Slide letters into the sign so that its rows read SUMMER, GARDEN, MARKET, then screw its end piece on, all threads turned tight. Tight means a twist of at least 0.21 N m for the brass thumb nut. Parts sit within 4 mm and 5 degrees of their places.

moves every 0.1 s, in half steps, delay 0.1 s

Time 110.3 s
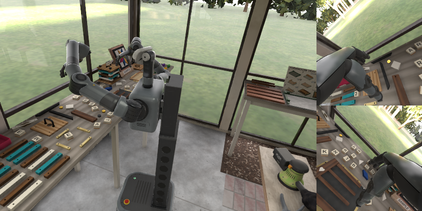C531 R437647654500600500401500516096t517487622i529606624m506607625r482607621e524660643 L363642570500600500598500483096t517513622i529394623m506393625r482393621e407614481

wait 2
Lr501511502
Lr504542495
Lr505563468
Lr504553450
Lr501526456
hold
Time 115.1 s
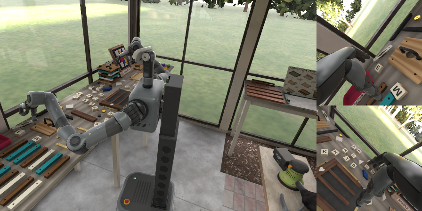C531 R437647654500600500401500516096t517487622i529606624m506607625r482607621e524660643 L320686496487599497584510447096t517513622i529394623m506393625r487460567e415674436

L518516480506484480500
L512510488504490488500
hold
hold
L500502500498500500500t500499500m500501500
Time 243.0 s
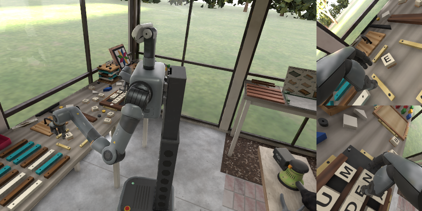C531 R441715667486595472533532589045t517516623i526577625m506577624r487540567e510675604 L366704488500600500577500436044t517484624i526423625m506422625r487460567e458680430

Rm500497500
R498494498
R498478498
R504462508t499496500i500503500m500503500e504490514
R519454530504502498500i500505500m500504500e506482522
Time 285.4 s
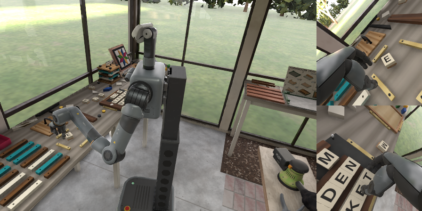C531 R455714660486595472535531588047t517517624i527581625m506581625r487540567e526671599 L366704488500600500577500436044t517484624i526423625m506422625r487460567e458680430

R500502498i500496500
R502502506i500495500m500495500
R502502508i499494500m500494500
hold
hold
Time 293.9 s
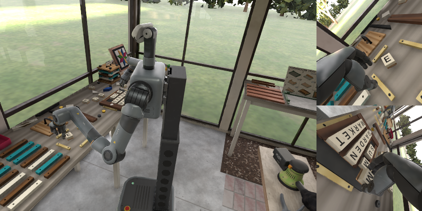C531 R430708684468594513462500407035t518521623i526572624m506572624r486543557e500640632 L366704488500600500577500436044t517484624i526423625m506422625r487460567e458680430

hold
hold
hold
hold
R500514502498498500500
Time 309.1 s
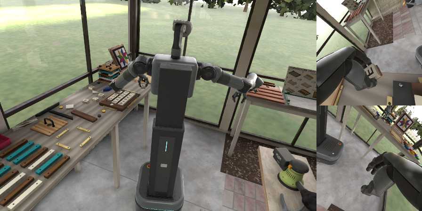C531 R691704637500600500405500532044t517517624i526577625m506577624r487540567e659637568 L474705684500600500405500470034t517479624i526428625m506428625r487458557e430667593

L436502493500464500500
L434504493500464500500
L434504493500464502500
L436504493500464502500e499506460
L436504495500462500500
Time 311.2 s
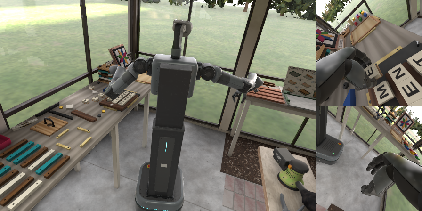C531 R691704636500600500405500532044t517517624i526577625m506577624r487540567e659637568 L428711682501600499465500406034t517479624i526428625m506428625r487458557e429669573

L512534522498504500500
L508534512
L502528502
L496516488
L491504476t501485497i500508498m500508498
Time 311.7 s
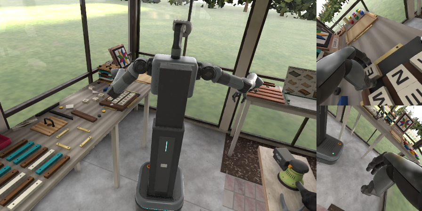C531 R691704637500600500405500532044t517517624i526577625m506577624r487540567e659637568 L430718684501600499463499407034t516479623i526428625m506428625r486457556e430671575

L483500458t500495499i500503499m500503499
L479500444t500501500i500499500m500499500
L479500444500500498500t500501500i500498500
L483500454t500501500i500498500m500498500
L491500474t500502500i500498500m500498500
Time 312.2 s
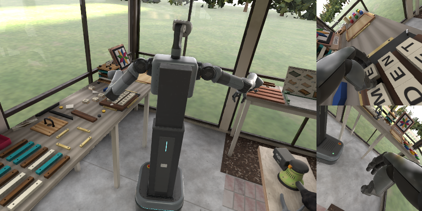C531 R691704636500600500405500532044t517517624i526577625m506577624r487540567e659637568 L425718671501600499463500407039t516482624i526426625m506426625r486457556e430669563

L496500492t500504500i500496500m500496500
hold
Li500498500
hold
hold
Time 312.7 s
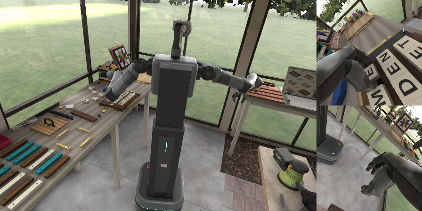C531 R691704637500600500405500532044t517517624i526577625m506577624r487540567e659637568 L425718670501600499463499407046t516485624i526423625m506423625r486457556e429669562

L500488500
L500468500i500499500m500499500r500500501
L488450490t501504500i500495500m500495500r500501505
L470440477500498500500e488484482
L447450459t501503500r500501505e491484472
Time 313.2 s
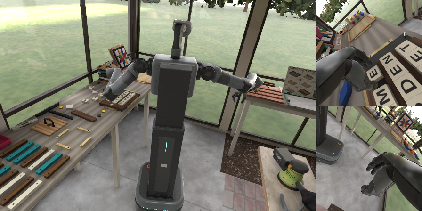C531 R691704637500600500405500532044t517517624i526577625m506577624r487540567e659637568 L422709668501600499464499407052t516488624i527419625m506419625r487458560e427667560

L425472444500498500500r500501505
L413492434500496500500
L409498432r500501504
L409500434500496500500
L411500434
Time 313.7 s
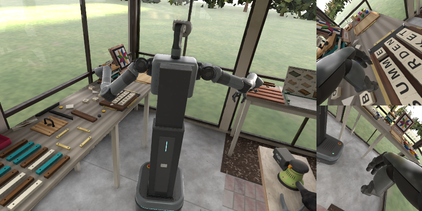C531 R691704637500600500405500532044t517517624i526577625m506577624r487540567e659637568 L399705652501600500466500406054t517489624i527418625m506418625r487459566e426662551

L411502434500496502500
L411504434
L411510432500496500500
L411512434500496500500
L413514434
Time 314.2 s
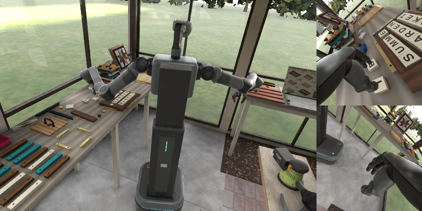C531 R691704637500600500405500532044t517517624i526577625m506577624r487540567e659637568 L378706636501600500469501405054t517489624i527418625m506418625r487459567e425659547

L415514436498496502500
L427512446
L447510461500498502500
L470506477
hold
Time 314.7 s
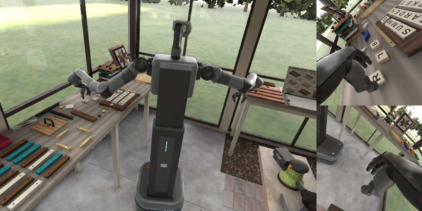C531 R691704637500600500405500532044t517517624i526577625m506577624r487540567e659637568 L359710622500600500471500404054t517489624i527418625m506418625r487459567e421655550

hold
L500500500
hold
hold
L500508502
L502520502
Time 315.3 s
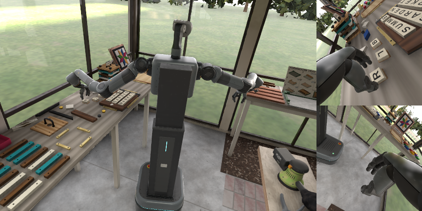C531 R691704637500600500405500532044t517517624i526577625m506577624r487540567e659637568 L359710622500600500471500404054t517489624i527418625m506418625r487459567e421655550

L502530502
L502536502t500499500i500501500m500501499
L502536502t500495500i500505500m500506499
L500534500
L500522498t500495500i500505500m500505500
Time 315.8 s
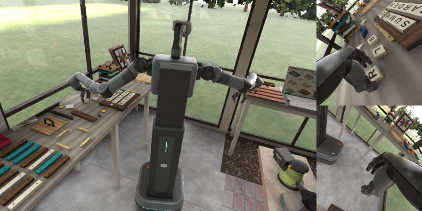C531 R691704637500600500405500532044t517517624i526577625m506577624r487540567e659637568 L359718622500600500471500404049t517487624i527421625m506421624r487459567e422658553

L500508500t500496500i500505500m500504500
Lt500496500i500505500m500504500
L500500500t500496500i500505500m500504500
Lt500496500i500505500m500504500
Lt500501500i500501500m500504500
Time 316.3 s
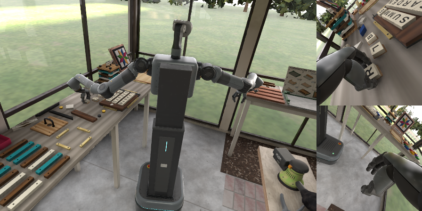C531 R691704637500600500405500532044t517517624i526577625m506577624r487540567e659637568 L359720622500600500471500404037t517482624i526428625m506427624r487459567e422658553

Lt500495499i500502499m500501499
L500488500t501487498i500506499m500504499r500500497
L500468500t502479496i499509498m500507498
L508446506t502480496i499510498m500508498r500500497
L522430516t502480495i499512497m500510497r500500497
L543438537r500500497
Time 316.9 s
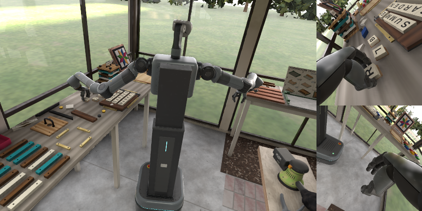C531 R691704637500600500405500532044t517517624i526577625m506577624r487540567e659637568 L360712623500600500471500404035t517479623i526428625m506428624r487459563e422656549

L567464560500502498500r500500497
L580486574500504498500i499511498r500500497
L584496578
L586500576500502500500t502480496r500499497
L586500576500502500500
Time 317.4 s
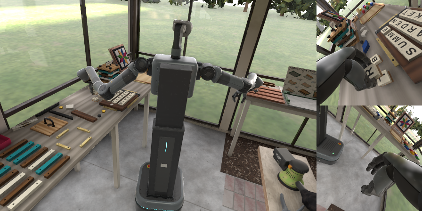C531 R691704637500600500405500532044t517517624i526577625m506577624r487540567e659637568 L379705640500600500470500405034t517479623i526428625m506428624r487459559e424659549

L584500576500504500500
L584500576r500499499
L584502576502502500500
L584504576502502500500
L582506576500504500500
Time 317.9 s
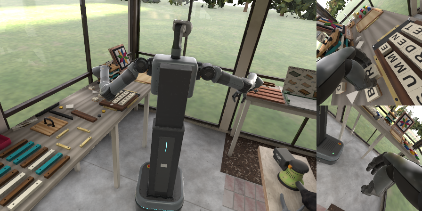C531 R691704637500600500405500532044t517517624i526577625m506577624r487540567e659637568 L402706660500600500467500405034t517480623i526429625m506428624r487458557e425664558

L582506576500504500500
L582508576
L582510574502502500500
L571508564502504500500
L551506545
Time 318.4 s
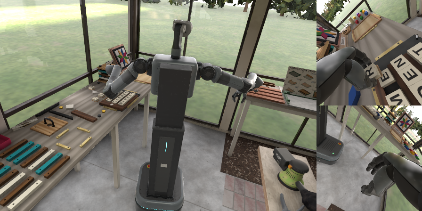C531 R691704637500600500405500532044t517517624i526577625m506577624r487540567e659637568 L425708680500600500465499406034t517480623i526429625m506428624r486458557e427668572

L529504527
L512502510
hold
hold
hold
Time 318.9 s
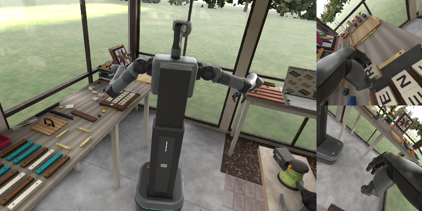C531 R691704637500600500405500532044t517517624i526577625m506577624r487540567e659637568 L430708685500600500464500407034t517480623i526429625m506428624r486458557e428669575

L500502500
L500512498
L498524498
L498532500
L500534500
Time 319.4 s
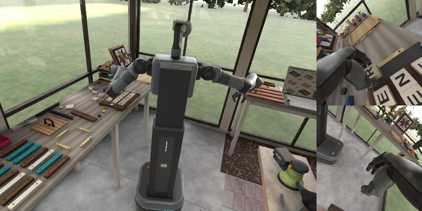C531 R691704637500600500405500532044t517517624i526577625m506577624r487540567e659637568 L430713685500600500464500407034t517480623i526429625m506428624r486458557e429670575

L500532500
L500526498
L496514490
L492504482t501485497i499508498m500507498
L491500476t500495499i500503499m500503499
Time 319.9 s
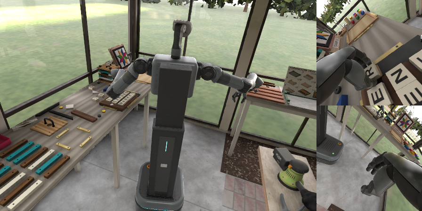C531 R691704637500600500405500532044t517517624i526577625m506577624r487540567e659637568 L429718683500600500464500407035t517480623i526428625m506428624r486458557e430670573

L491500476t500501500i500499500m500499500
L494500484t500501500
Lt500501500i500498500m500498500
Lt500502500i500498500m500498500
Lt500503500i500496500m500496500
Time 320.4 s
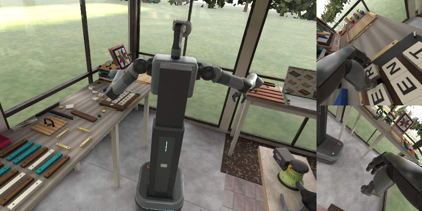C531 R691704637500600500405500532044t517517624i526577625m506577624r487540567e659637568 L428718680500600500464500407040t516482624i526426625m506426624r486458557e430670570

L500498502498500500500i500497500m500497500
L500496502488500504500r500500501
L502494504480500508500t501500500i500499500r500501504
L502492508474500509500r500501505
L502490508470500511500r500501505
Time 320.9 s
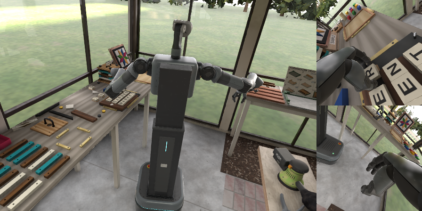C531 R691704637500600500405500532044t517517624i526577625m506577624r487540567e659637568 L428717680495599487464486408045t517484624i526423625m506423624r487459560e427668576

L502490508470500511500r500501505
L500490504474500511500r500501505
L496494492484500508500
L492498478
L489498470
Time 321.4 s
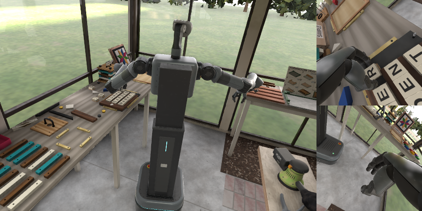C531 R691704637500600500405500532044t517517624i526577625m506577624r487540567e659637568 L428715678488594469466467412045t517484624i526423625m506423624r487460566e425665584

L489498468
L489500470
L491500476
L494500486
hold
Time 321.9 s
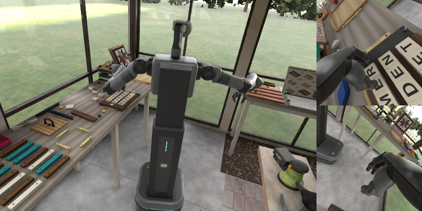C531 R691704637500600500405500532044t517517624i526577625m506577624r487540567e659637568 L425715672488595470466468412047t517484624i527420625m506420625r487460566e424664578

L500502502i500504500m500503500
L504504508m500504500
L504502508i500504500m500504500
hold
hold
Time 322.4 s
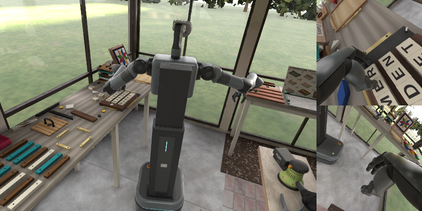C531 R691704637500600500405500532044t517517624i526577625m506577624r487540567e659637568 L426715674488594469466467412044t517484624i526424625m506424625r487460566e424664579

Li500499500m500500499
L500498500
L498482498
L496464492t500502500i500497500m500497501
L481456468502500498500t500508500i501492500m500490501
L465458439504502496500t500508500i501492500
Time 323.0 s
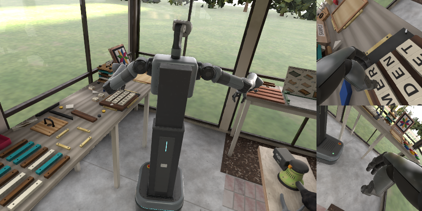C531 R691704637500600500405500532044t517517624i526577625m506577624r487540567e659637568 L425710672488595470466467412046t517485624i526422625m506422624r487460566e422663576

L452472419506502496500
L446486409508502496500
L446496405508504496500
L446500405506504498500
L444502407506502498500
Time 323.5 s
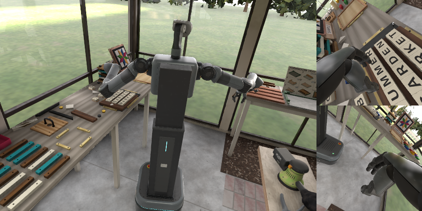C531 R691704637500600500405500532044t517517624i526577625m506577624r487540567e659637568 L412705650490597477463475411061t517492624i527415625m506414625r487460566e423659552

L444500407506502496500
L444500405508502496500
L444502405508502496500
L444502407508502496500
L444502407508502496500
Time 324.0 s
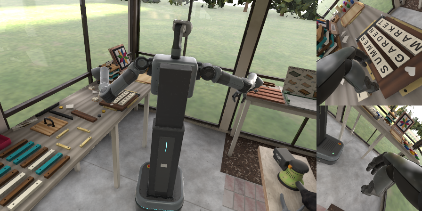C531 R691704636500600500405500532044t517517624i526577625m506577624r487540567e659637568 L396705625493599485460483410061t517492624i527415625m506414625r487460566e431656533

L446504407508504494500
L446508407506504494500
L444510407506502496500
L444510407506502496500
L444512405506502496500
